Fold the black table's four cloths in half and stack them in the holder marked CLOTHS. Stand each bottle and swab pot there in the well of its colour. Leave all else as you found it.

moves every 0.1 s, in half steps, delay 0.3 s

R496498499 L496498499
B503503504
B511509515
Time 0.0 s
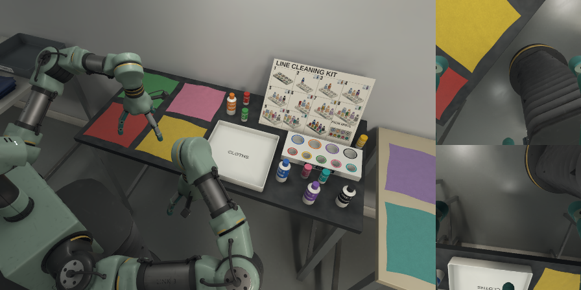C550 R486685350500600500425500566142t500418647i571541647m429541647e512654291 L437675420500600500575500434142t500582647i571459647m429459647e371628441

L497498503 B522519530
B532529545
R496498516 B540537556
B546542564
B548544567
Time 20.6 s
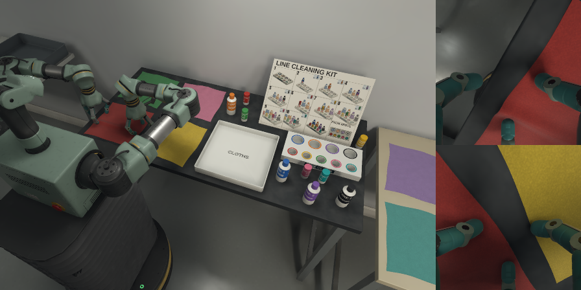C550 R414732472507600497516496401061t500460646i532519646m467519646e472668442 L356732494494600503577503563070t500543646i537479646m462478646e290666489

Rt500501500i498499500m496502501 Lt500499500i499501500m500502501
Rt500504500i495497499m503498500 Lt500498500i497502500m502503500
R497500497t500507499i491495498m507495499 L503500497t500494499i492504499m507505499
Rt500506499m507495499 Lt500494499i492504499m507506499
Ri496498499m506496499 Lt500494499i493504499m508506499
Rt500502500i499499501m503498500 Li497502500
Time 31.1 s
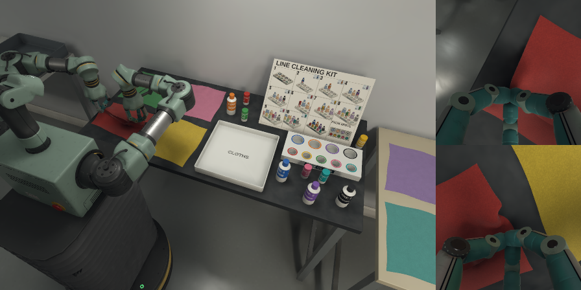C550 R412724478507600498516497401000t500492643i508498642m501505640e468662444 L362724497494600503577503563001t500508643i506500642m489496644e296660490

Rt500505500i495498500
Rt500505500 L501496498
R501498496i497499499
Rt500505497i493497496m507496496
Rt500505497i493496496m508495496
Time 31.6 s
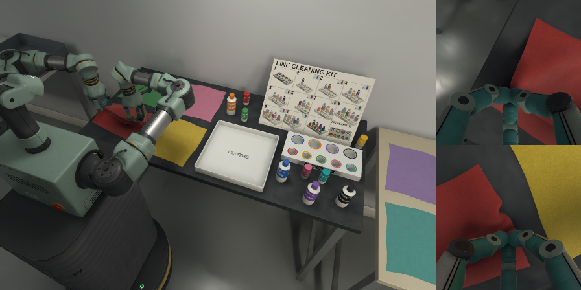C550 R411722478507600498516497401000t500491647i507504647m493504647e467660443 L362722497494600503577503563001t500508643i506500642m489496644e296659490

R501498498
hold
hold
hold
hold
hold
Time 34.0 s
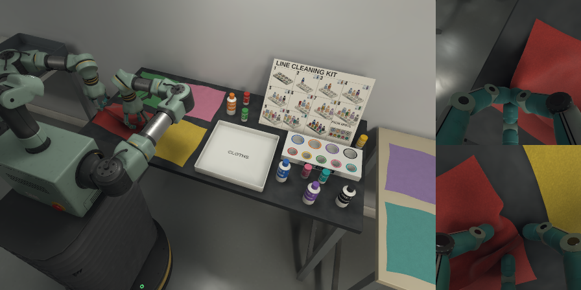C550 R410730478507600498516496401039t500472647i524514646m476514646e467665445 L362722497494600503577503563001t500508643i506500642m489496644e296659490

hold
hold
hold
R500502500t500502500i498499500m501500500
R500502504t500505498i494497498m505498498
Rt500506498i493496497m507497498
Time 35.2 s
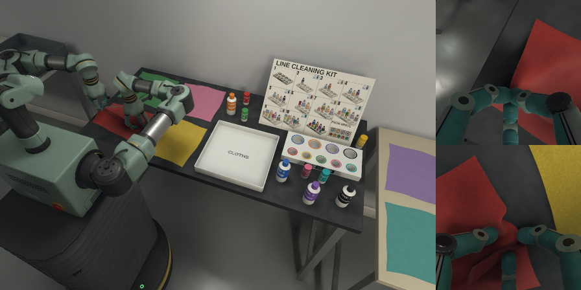C550 R410733479507600498516497401025t500478645i517509644m482511644e466667445 L362722497494600503577503563001t500508643i506500642m489496644e296659490

Rt500501500i500500501m500499500
Rm501499500
R500498500t500502500i498499499m502498499
R500498504t500503500m503498499
Ri497498499
Rt500502500m502498500
R500498500t500502500i498499500m502498500
Ri498499500
Ri499500500m500499500
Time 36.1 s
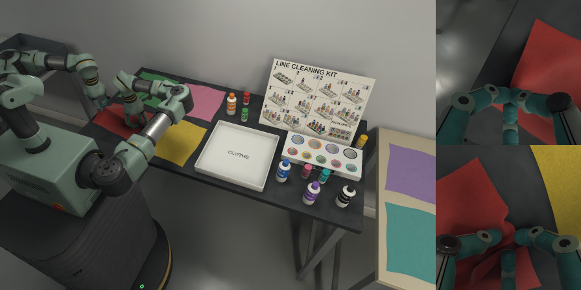C550 R410733480507600498516496401017t500483645i514508644m486509644e466667445 L362722497494600503577503563001t500508643i506500642m489496644e296659490

Rt500499501i501501501m499500501
Rt500500501i500500501m500500501
R500498500t500503499i496498499m504497499
R499500502t500505498i494497497m506496497
R499500504t500505498i494496497m506496497
R498500506t500504499m505498498
R498498506
R500498506i496498499
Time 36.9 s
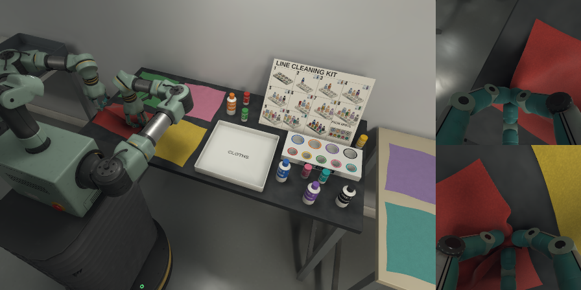C550 R410733480507600498516497401009t500486644i510506644m489506644e466667446 L362722497494600503577503563001t500508643i506500642m489496644e296659490

R500498504t500502499m504498498
R500498504t500503499
Ri496497498
hold
Ri496497498m505497498
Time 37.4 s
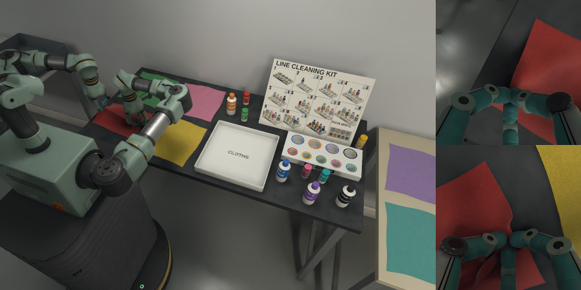C550 R409733482507600498516496401005t500489644i509505644m490505643e465667446 L362722497494600503577503563001t500508643i506500642m489496644e296659490

hold
hold
Rt500503499i495497498
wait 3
Rt500507496i490494494m510494494
Rt500511495i487492492m514492492
Ri486492491
Rt500510495
Ri486491491m514492491
Rt500510494
hold
hold
R501494496
R500486496
R498476493
R497470490
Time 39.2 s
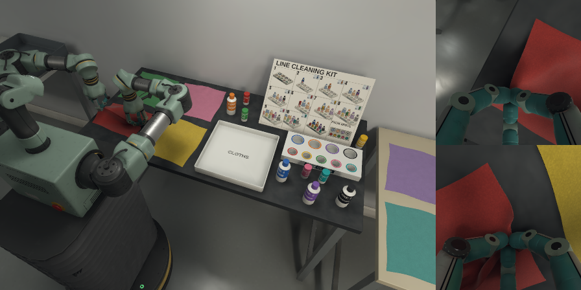C550 R409733482507600498516497401003t500491644i508505644m491505644e464667446 L362722497494600503577503563001t500508643i506500642m489496644e296659490

R497464490
R497462490
R497462490
R497464490
R497468490
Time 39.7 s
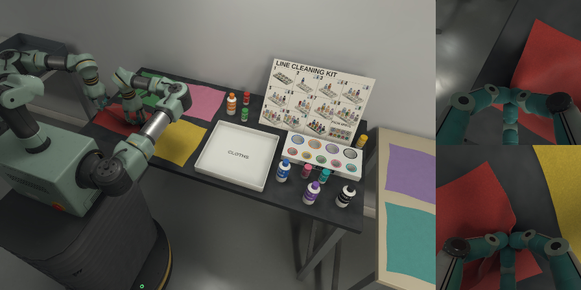C550 R409729481507600498516497401002t500491644i508505644m491504644e464664446 L362722497494600503577503563001t500508643i506500642m489496644e296659490

R499472491
R498480493
hold
hold
hold
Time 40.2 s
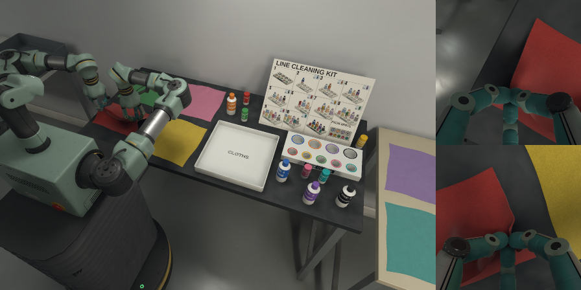C550 R408723480507600498516497401002t500491644i508505644m491504644e464660445 L362722497494600503577503563001t500508643i506500642m489496644e296659490

hold
R501490496 L501488496
R501480496 L501478496
R501468496 L501468496
R501460496 L501460496
R501456498 L501454496
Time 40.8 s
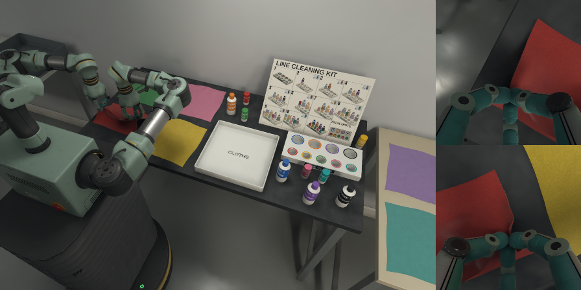C550 R408721480507600498516497401002t500491644i508505644m491504644e464659445 L362721497494600503577503563001t500508643i506500642m489496644e296659490

R501452498 L501450496
R501448498 L501448498
R501446498 L501446498
R501446498 L501446496
R501448496 L501448496
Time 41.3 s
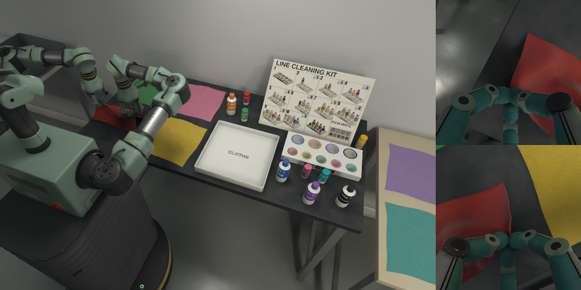C550 R408714480507600498516497401002t500491644i508505644m491504644e464654444 L362714497494600503577503563001t500508643i506500642m489496644e296654489

R501450496 L501450496
R501452496 L501452496
R501458498 L501458496
R499464497 L501464496
R501476498 L501476498
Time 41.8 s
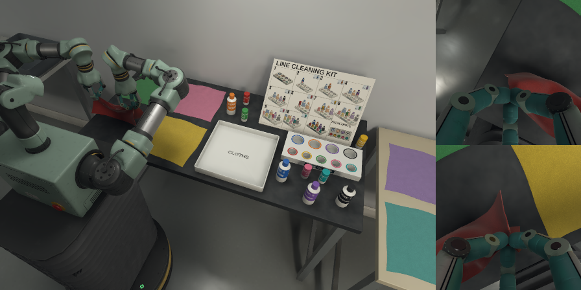C550 R408704480507600498516497401002t500491644i508505644m491504644e463647443 L363704497494600503577503563001t500508643i506500642m489496644e296648487

R501484496 L501484498
hold
R501496496
hold
hold
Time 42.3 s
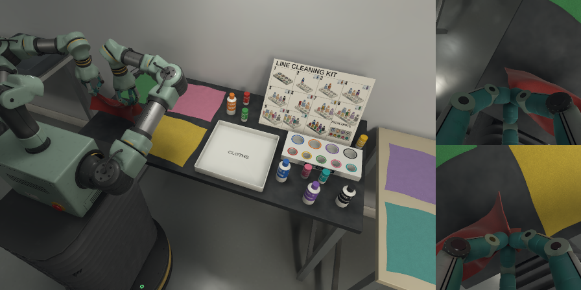C550 R408699480507600498516497401002t500491644i508505644m491504644e462643442 L363699497494600503577503563001t500508643i506500642m489496644e297645486

hold
hold
hold
hold
hold
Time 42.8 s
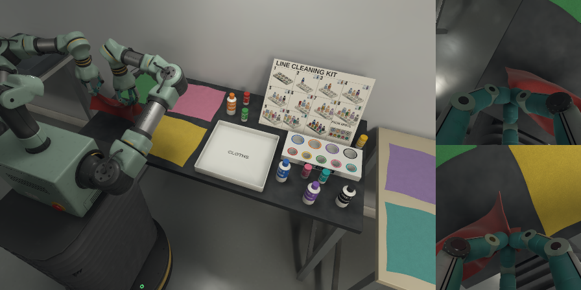C550 R408699480507600498516497401002t500491644i508505644m491504644e462643441 L363699497494600503577503563001t500508643i506500642m489496644e297644486

hold
hold
hold
hold
hold
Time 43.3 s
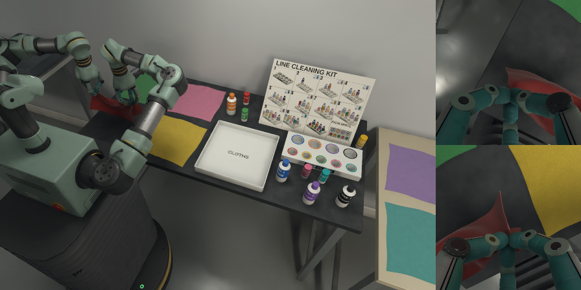C550 R408699480507600498516497401002t500491644i508505644m491504644e462643441 L363699497494600503577503563001t500508643i506500642m489496644e297644486

hold
B499496500
B496488500
B492477500
B488466500
B485456500
B482448500
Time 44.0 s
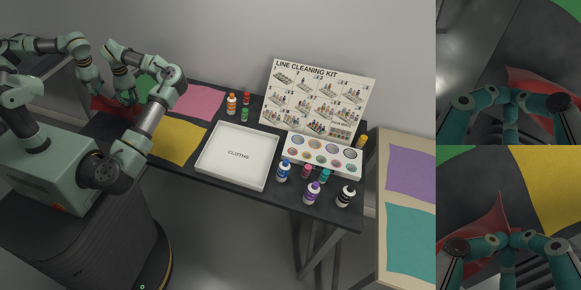C550 R409699479507600497516496401002t500491644i508505644m491504644e464643440 L363699496494600503577503563001t500508643i506500642m489496644e298644485

B480441500
B479436499
L499498497 B478433499
B477432499
R501498498 B477432500
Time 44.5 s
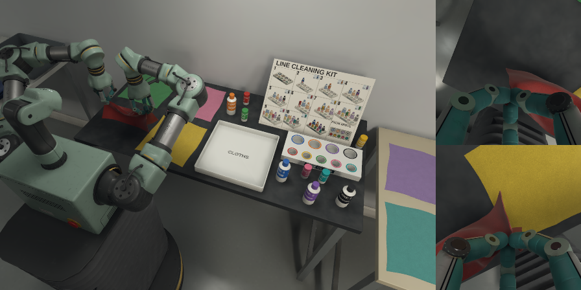C550 R428699463507600498516497401002t500491644i508505644m491504644e483643425 L383699480494600503578503563001t500508643i506500642m489496644e317644470

B478434500
B479439500
B481445500
B484452500
B487461500
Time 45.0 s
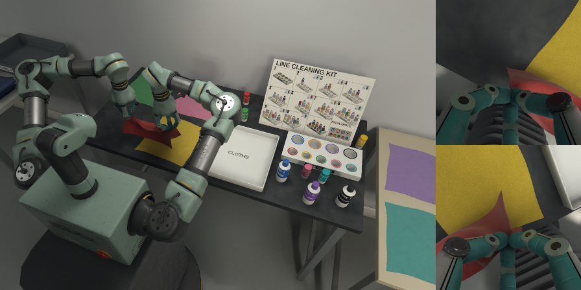C550 R456699441507600498516497401002t500491644i508505644m491504644e510643403 L411699458494600503578503563001t500508643i506500642m489496644e344644448

B490471500
B494482500
hold
hold
hold
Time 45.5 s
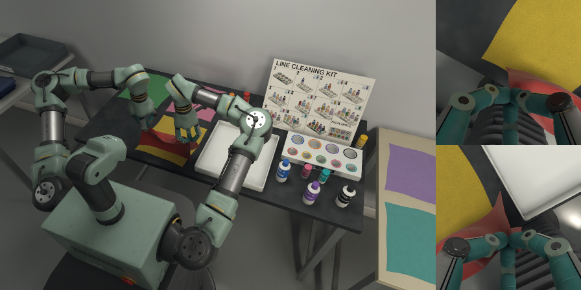C550 R475699425506600498516497401002t500491644i508505644m491504644e528643388 L430698443493600503578503563001t500508643i506500642m489496644e363644433

hold
hold
hold
hold
hold
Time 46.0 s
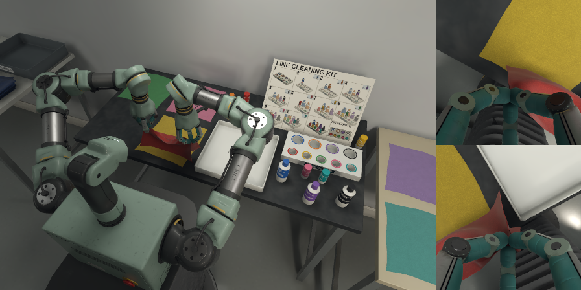C550 R476699425507600497516496401002t500491644i508505644m491504644e530643387 L430699442494600503578503563001t500508643i506500642m489496644e364644431

hold
hold
hold
hold
hold
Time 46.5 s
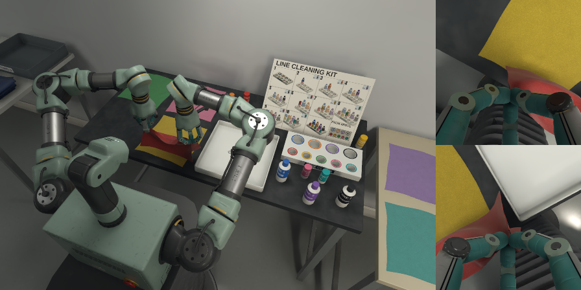C550 R476699425507600498516497401002t500491644i508505644m491504644e530643386 L431699442494600503578503563001t500508643i506500642m489496644e365644431

hold
hold
R503498499 L503496499
R516494502505500498500 L516494502505500498500
R531492508512500496500 L531492508512500496500
R549488512517498494500 L549490512517502494500
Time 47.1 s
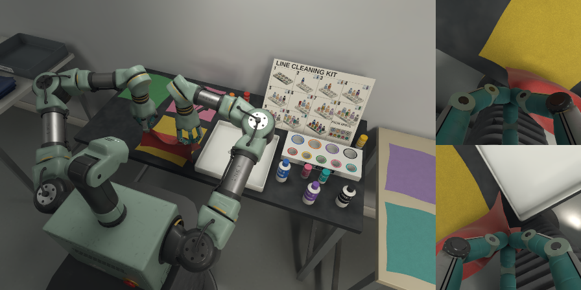C550 R476699425507600498516497401002t500491644i508505644m491504644e530643386 L430699442494600503578503563001t500508643i506500642m489496644e364644431

R558488516522498493500 L558488516522502493500
R568486518525498490500 L568486519524502492500
R574486520528498489500 L573486522528502489500
R580486520530498488500 L579486522528502487500
R584488521530498488500 L586486522530502488500
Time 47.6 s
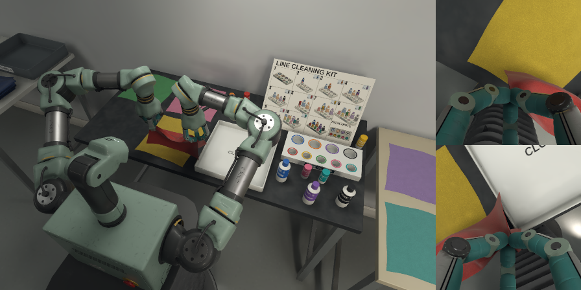C550 R483697427510599507517505402002t500491644i508505644m491504644e534642384 L438698444497599512578495562001t500508643i506500642m489497644e369644432

R590490522532498489500 L590488522532502489500
R595492521530498488500 L595490521532502489500
R599494521530498488500 L599494521532504489500
R600494519530498488500 L602494520530504488500
R601498517530498488500 L602496520530504488500
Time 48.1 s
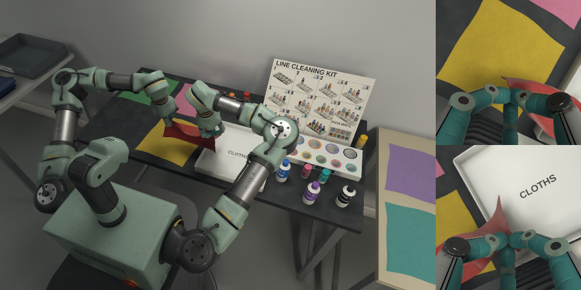C550 R499695433517595526519523405002t500491644i508504644m491504644e544640376 L454695450504595531578478559001t500508643i506500642m489497644e380642433

R601500517530498490500 L601498517528502487500
R601502515528498489500 L601502515528502487500
R601502515528498489500 L599504514528502487500
R598502514528498489500 L598504514528502489500
R594502512528498489500 L594502512528502489500
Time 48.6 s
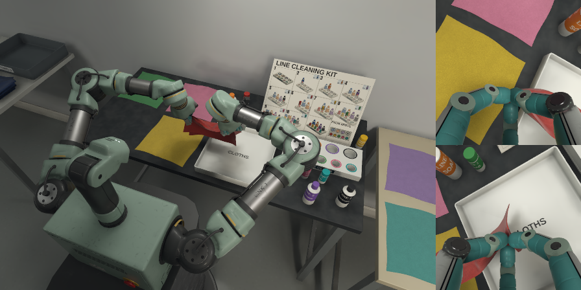C550 R519695437523586545523540411002t500491644i508504644m491504644e556643365 L474695455512587549576461551001t500508643i506500642m489497644e395642433

R589502513525498490500 L589502513528502489500
R585502513523498490500 L586502511525502490500
R579502513523498490500 L579502511523502490500
R571502510521498491500 L571502510521502491500e566506478
R563502509520500493500 L562502511520502493500e557496475
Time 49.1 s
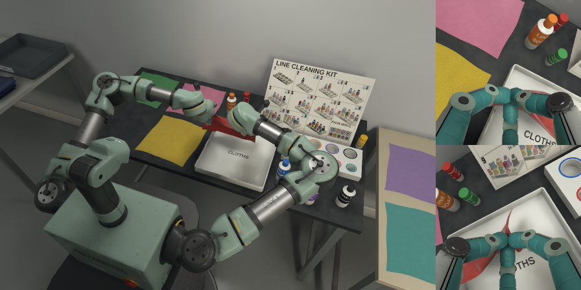C550 R538696441528575559527553420002t500491644i508504644m491504644e567650354 L493696458518575563574447542001t500508643i506500642m489497644e411644431

R553500507517500494500 L553500507517502494500e551488472
R536498505 L535498505e538494480
hold
R506496500 L504496500
hold
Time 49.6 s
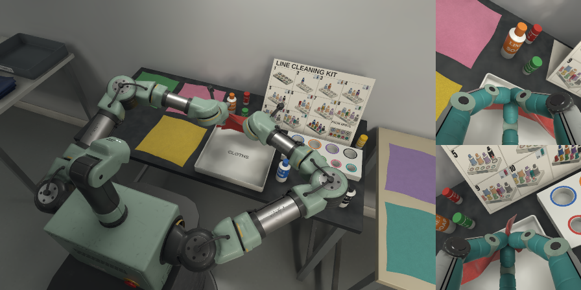C550 R552696443531566569530562428002t500491644i507504644m491504644e573657345 L507696461522565572571439534001t500508643i506500642m489497644e424644427

hold
hold
hold
hold
R494496498 L496498500
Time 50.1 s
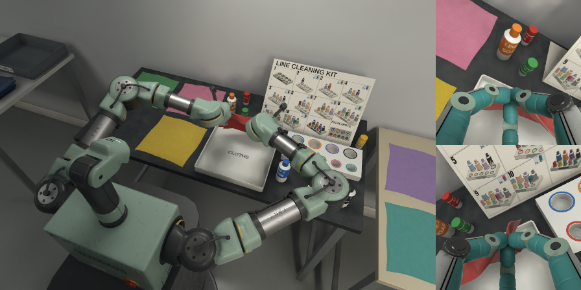C550 R554696444531564570531563429002t500491644i507504644m491504644e573658344 L508696461523564573571438533001t500508643i506500642m489497644e426643426

R492496499 L494496500
hold
hold
hold
hold
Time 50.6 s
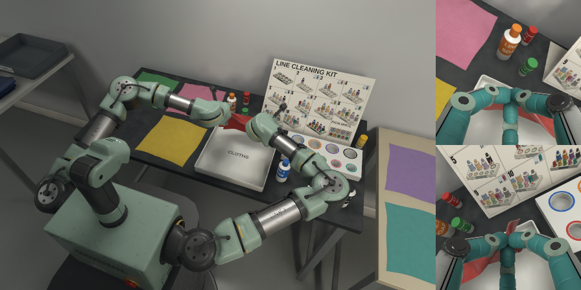C550 R554696444531564570531563429002t500491644i507504644m491504644e573658344 L508696461523564573571438533001t500508643i506500642m489497644e426643426

hold
hold
hold
hold
hold
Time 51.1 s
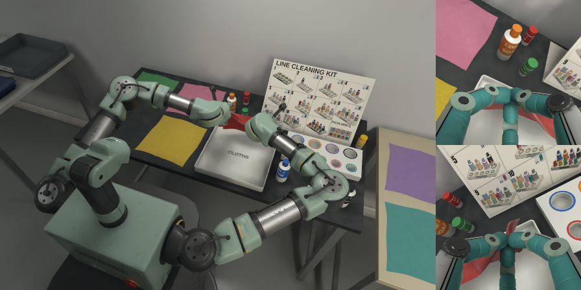C550 R553696444531564570531563429002t500491644i507504644m491504644e573658344 L508696461523564573571438533001t500508643i506500642m489497644e426643426

hold
R498504499 L498506499
R498512499 L498514499
R499522497 L498524499
R499528497 L497528497e508512501
R499532497 L497534497e511508498
R497536497 L497536497e511510498
R498540495500498500500 L498538495e513518501
R497538492 L497540492
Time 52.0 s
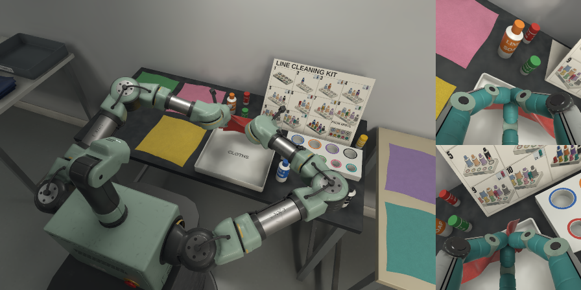C550 R553700444531564570531563429002t500491644i507504644m491504644e574660344 L508700461523564573571438533001t500508643i506500642m489497644e426645426

R494536487 L495538485
R490532481 L491534479
R487528472 L487526472
R484522464 L484522464e506498496
R483518459 L483520459e511486489
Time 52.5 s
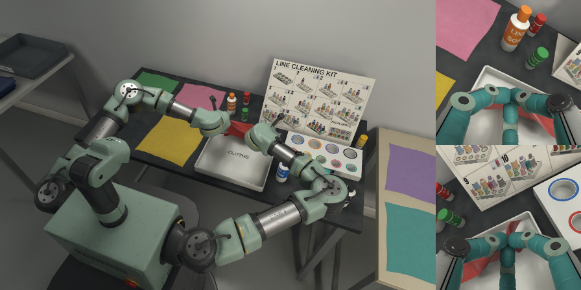C550 R553708443531564570531563429002t500491644i507504644m491504644e574664344 L508708460523564573571438533001t500508643i506500642m489497644e428647426

R483518459 L482518459e511484489
R483520461497500501500 L483518461
R484520464 L483520466497500501500
R484520468496500500500 L486520469496500500500
R485520471496500500500 L487520472495498502500
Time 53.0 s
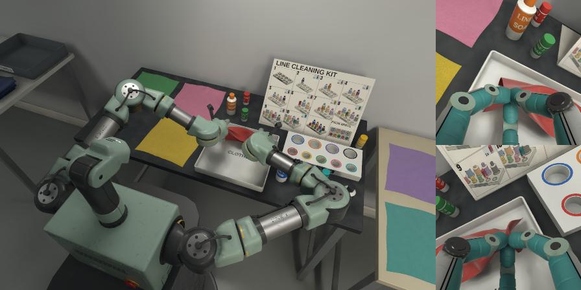C550 R551712437531564570531563429002t500491644i507504644m491504644e576667340 L506712454523564573571437533001t500508643i506500642m489497644e429646425

R488516474496500500500 L488518474
R490514477 L490516477
R493508485497502501500 L491510484497500501500
hold
R497500497
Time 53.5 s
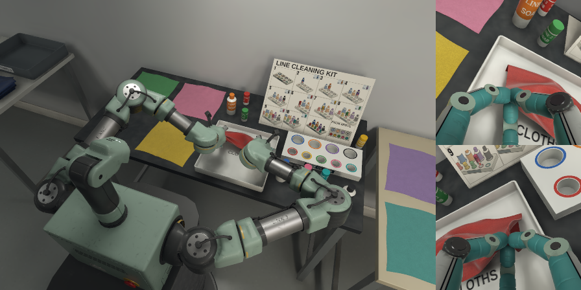C550 R548717430530566569531561427002t500491644i507504644m491504644e577668338 L503717448522566572571439534001t500508643i506500642m489497644e430646425

hold
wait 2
R496492494 L496492494
R495486490 L495486490
R493480485 L493480485
R490474481498500499500 L492476482498500499500
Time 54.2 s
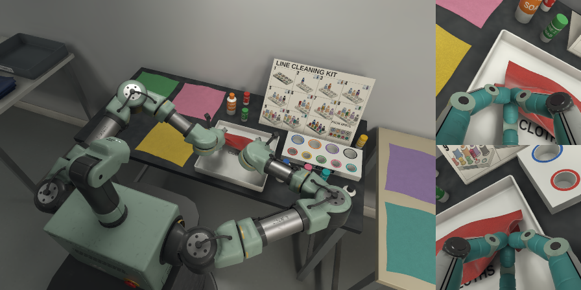C550 R548718429531567568530561426002t500491644i507504644m491504644e577669338 L503718446521567571572440535001t500508643i506500642m489497644e430647425

R489472479 L491474479
R489472479497500501500e502480490 L489472479497500501500
R488478476497500501500 L488478476497500501500
R488484474495500502500 L487486473495500502500
R487496472493500502500 L487496472495500502500
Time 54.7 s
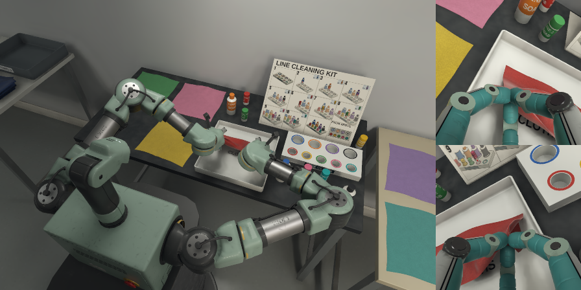C550 R547715426531567567530560426002t500491644i507504644m491504644e577667337 L502715444522567571572440535001t500508643i506500642m489497644e430644424

R488502474493500502500 L489502472493498502500
R488508476493500502500 L490506477493498502500
R491508479495500502500 L491506479
L492506486495500502500
R495500492497500501500
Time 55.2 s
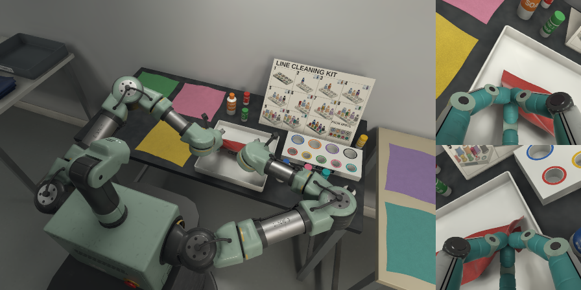C550 R545713422530570565529558424002t500491644i507504644m491504644e577664335 L500713439521570569572442537001t500508643i506500642m489497644e429641423

hold
hold
hold
R496486499497500501500 L495484496497500501500
R493472495492500503500 L493472495495500502500
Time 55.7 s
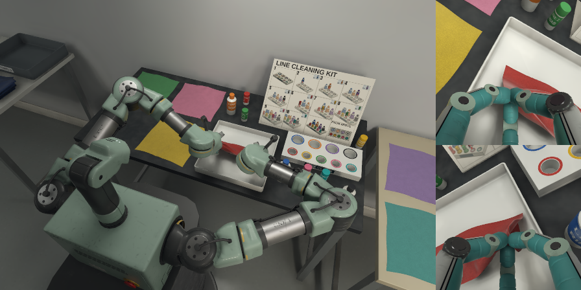C550 R544715419529572563529557423002t500491644i507504644m491504644e578664334 L499715436520572567573444539001t500508643i506500642m489497644e429642423

R491458495490502505500 L492458493490500505500
R488450491485502505500 L490452492485498505500
R488448487483502506500 L488448487483498506500
R486448482483500506500 L486448482483498506500
R484452475478502507500 L484450475480498507500
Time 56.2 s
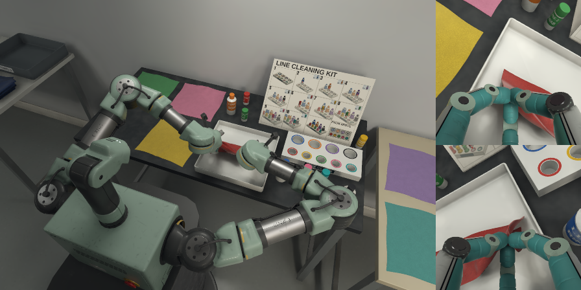C550 R544711418528575560527554421002t500491644i507504644m491504644e577662334 L498711436518574564574446541001t500508643i506500642m489497644e428640423

R481454467476502508500 L481456467476498508500
R478460457470502510500 L480462458470498510500
R475466448470502512500 L477468448468498511500
R474474439467502513500 L474474439467498513500
R472478434465502512500 L473478432467498513500
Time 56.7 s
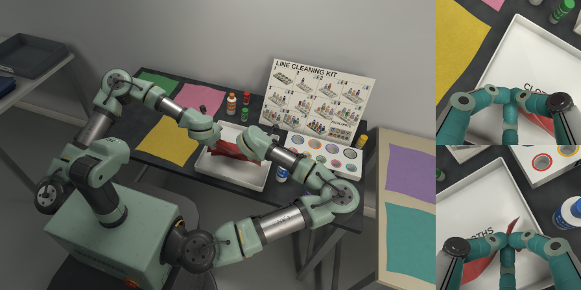C550 R541702414525583549524544414002t500491644i507504644m491504644e576655335 L496702431514583554575456549001t500508643i506500642m489497644e424635422

R471482429465502514500e491470496 L471482429465498514500
R470484428463502514500 L470486428465498514500
R470488428465504514500 L470490428465498514500
R471494429465504512500 L471494429465498512500
R471500431470502512500 L471500431470496512500
